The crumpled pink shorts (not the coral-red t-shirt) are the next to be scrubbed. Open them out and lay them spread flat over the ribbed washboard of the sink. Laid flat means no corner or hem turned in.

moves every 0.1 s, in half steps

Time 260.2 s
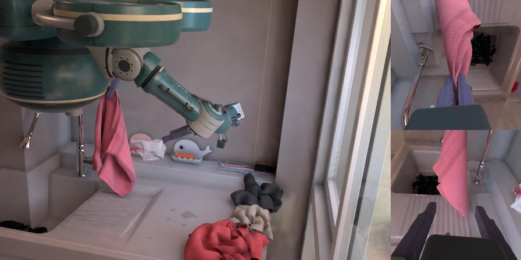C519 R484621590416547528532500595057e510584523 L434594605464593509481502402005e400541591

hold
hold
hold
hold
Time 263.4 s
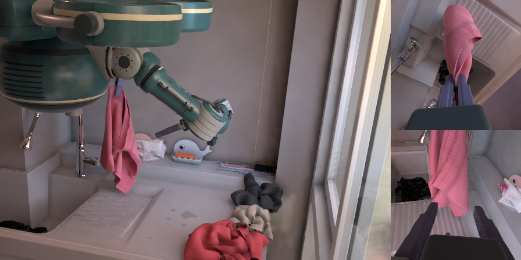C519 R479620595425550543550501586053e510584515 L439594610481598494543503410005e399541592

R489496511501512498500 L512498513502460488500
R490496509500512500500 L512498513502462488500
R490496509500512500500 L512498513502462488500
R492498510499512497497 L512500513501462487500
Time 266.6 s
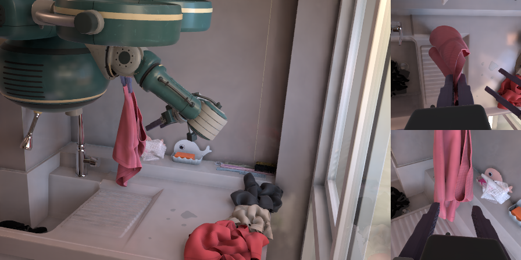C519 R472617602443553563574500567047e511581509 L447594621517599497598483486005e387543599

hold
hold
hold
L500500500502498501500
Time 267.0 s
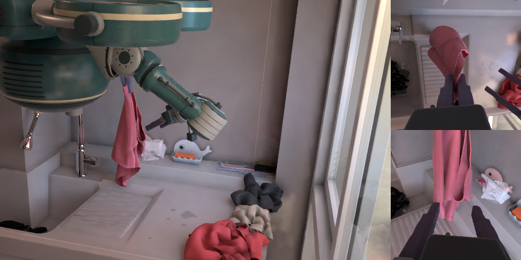C519 R472617602443553563574500567047e511581509 L447594621517599497598483486005e387543599

L497500501505498504500
L495500502509498510500
L493498502513498516500
L490498503517496522500
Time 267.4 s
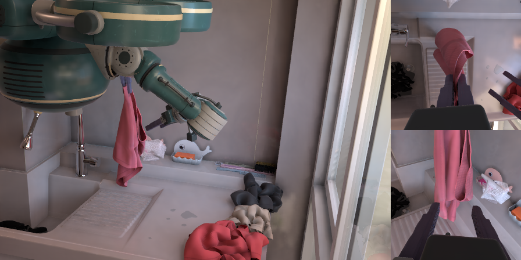C519 R472617602443553563574500567047e511581509 L446594621511599503599490487005e389542598

L490498505520494525500
L490500505522494526500e537498482
L489498502523496528500
L489498502523496528500
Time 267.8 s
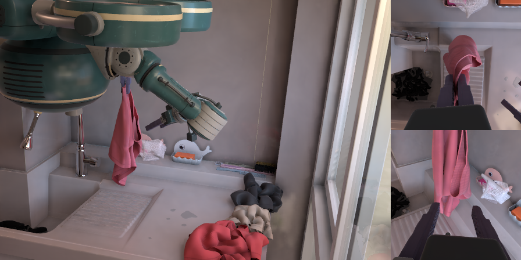C519 R472617602443553563574500567047e511581509 L444594621493598518599509490005e396541595

L489496502524494526500
L490498503521496523500
L491498501516496521500
L495496502511498515500
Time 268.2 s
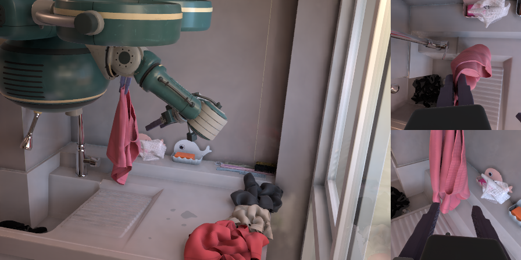C519 R472617602443553563574500567047e511581509 L442594622477592531596526495005e402541590

L496496500507498509500
L497498501505500504500
hold
hold
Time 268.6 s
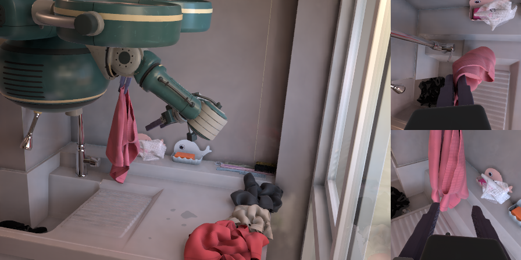C519 R472617602443553563574500567047e511581509 L442594622473590534595530497005e404541588

hold
hold
hold
hold
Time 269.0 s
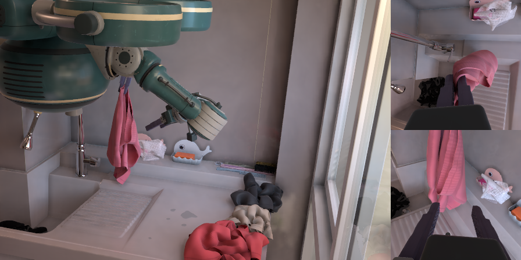C519 R472617602443553563574500567047e511581509 L442594622473590534595530497005e404541588

hold
hold
hold
hold
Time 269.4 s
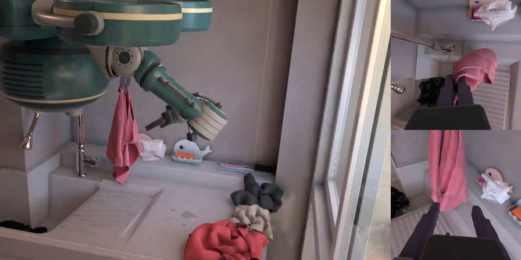C519 R472617602443553563574500567047e511581509 L442594622473590534595530497005e404541588

hold
hold
hold
hold
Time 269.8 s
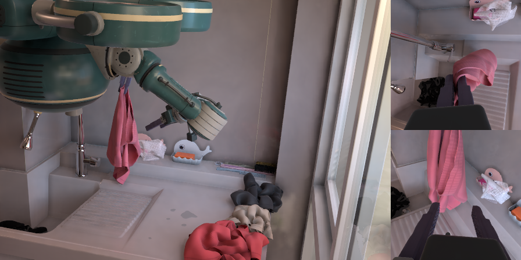C519 R472617602443553563574500567047e511581509 L442594622473590534595530497005e404541588

hold
hold
hold
hold
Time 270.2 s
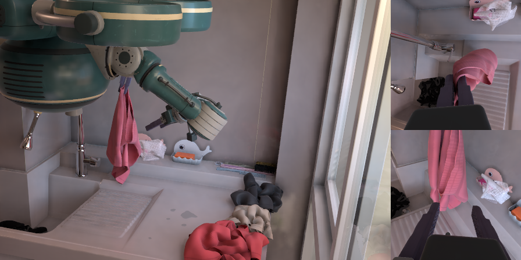C519 R472617602443553563574500567047e511581509 L442594622473590534595530497005e404541588

hold
hold
hold
hold
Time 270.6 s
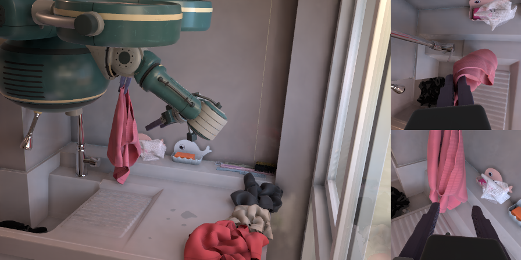C519 R472617602443553563574500567047e511581509 L442594622473590534595530497005e404541588

hold
hold
hold
hold
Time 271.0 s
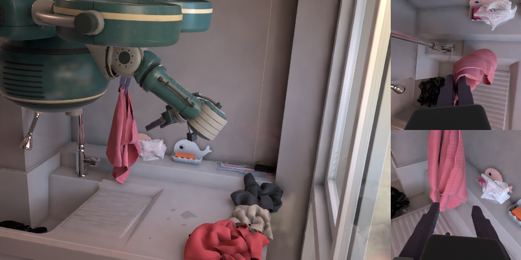C519 R472617602443553563574500567047e511581509 L442594622473590534595530497005e404541588

hold
L501500498498498499500
L501500498493498497500
L502500494486498492500
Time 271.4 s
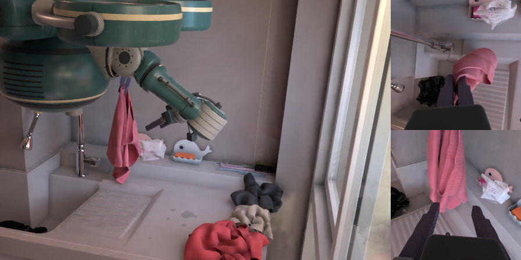C519 R472617602443553563574500567047e511581509 L442594622473591532596529497005e404541588

L501500492481498488500
L502502488476498484500
L502502488472498483500
L503500486469498480500
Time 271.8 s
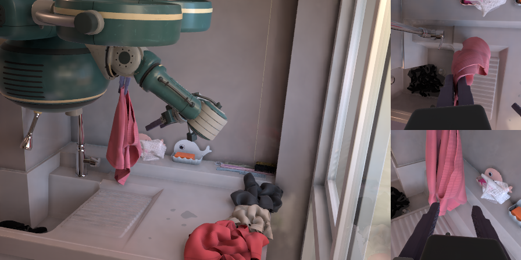C519 R472617602443553563574500567047e511581509 L442594620482597516598519494005e401541591

L506500485467498479500
L505500487469496480500
L505500487469496480500
L503498486469498480500
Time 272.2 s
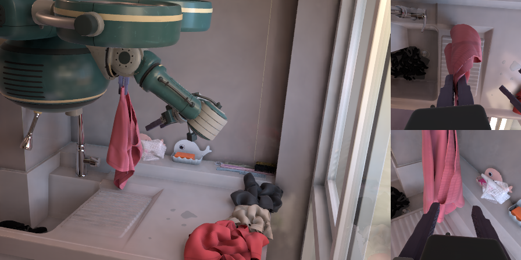C519 R472617602443553563574500567047e511581509 L443594617496600494600503494005e397543594

L503498486469498480500
L503498486468498482500
L505496487468498482500
L505496487472498483500
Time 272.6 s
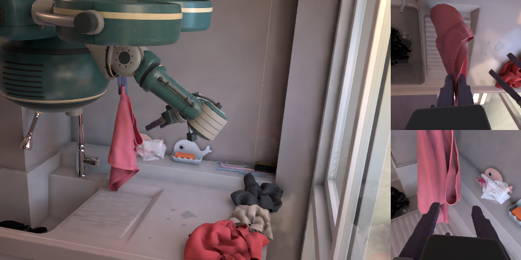C519 R472617602443553563574500567047e511581509 L444594614509596472599489496005e397544594

L504496489476498484500
L501498492483498489500
L500498494490498492500
hold
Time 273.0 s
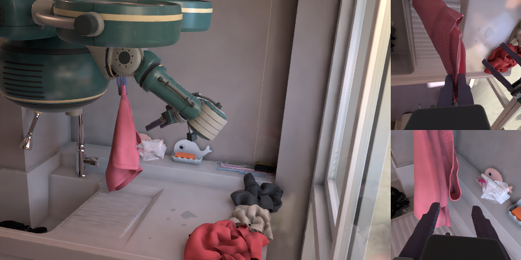C519 R472617602443553563574500567047e511581509 L444594612517590460598481499005e398545593

hold
hold
hold
hold
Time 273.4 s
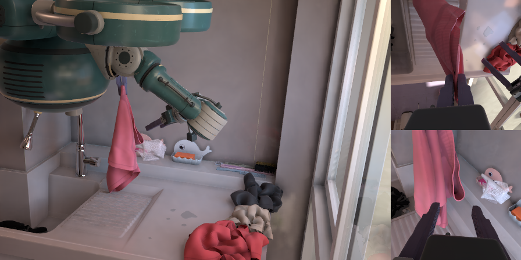C519 R472617602443553563574500567047e511581509 L444594612518590460598480499005e397545594

hold
hold
L500498500
hold
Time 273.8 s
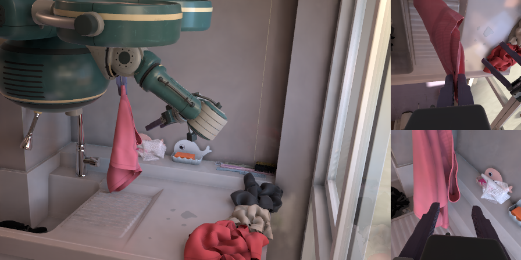C519 R472617602443553563574500567047e511581509 L444594612518590460598480499005e397545594

hold
L500498500498500499500
hold
hold
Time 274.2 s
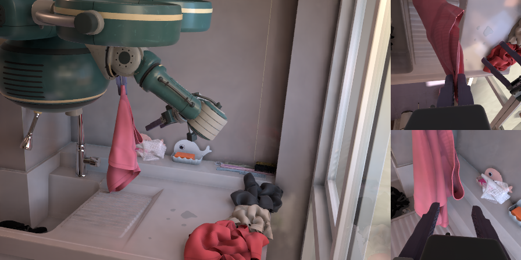C519 R472617602443553563574500567047e511581509 L444594612518590460598480500005e397545594

hold
hold
hold
hold
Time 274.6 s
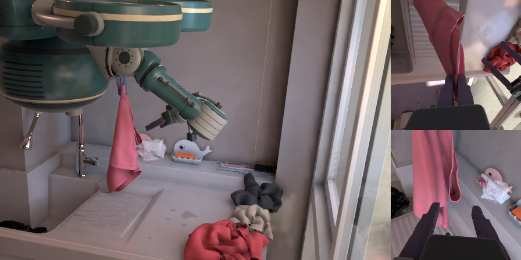C519 R472617602443553563574500567047e511581509 L444594612518590460598480499005e397545594

hold
hold
hold
hold
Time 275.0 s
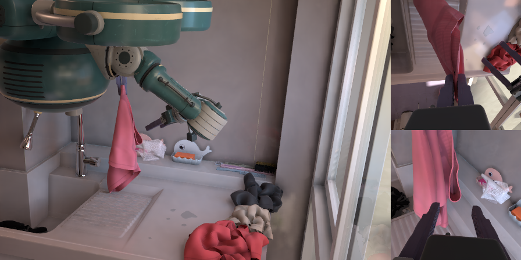C519 R472617602443553563574500567047e511581509 L444594612518590460598480499005e397545594

hold
hold
hold
hold
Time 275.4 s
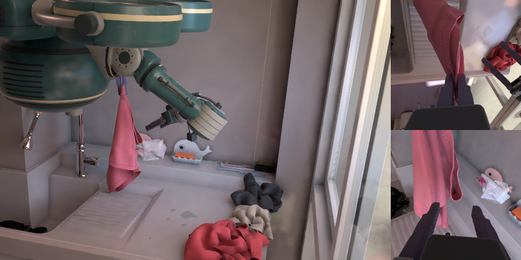C519 R472617602443553563574500567047e511581509 L444594612518590460598480499005e397545594

hold
hold
hold
R495504507502498501500
